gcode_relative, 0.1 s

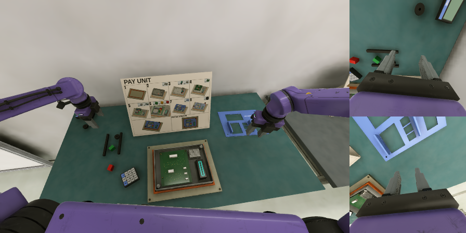R 430 -339 117, 0 0 -100, -19 -98 0, 39. L 479 408 92, 0 -1 -100, 100 4 -1, 64. Base. Camera 123 4 633, 59 3 -81, 5 -100 0

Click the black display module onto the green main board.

T2 G91 G1 X11.7 Y21.5 Z-0.3 A0.1 B0.0 C-0.3 S68.0
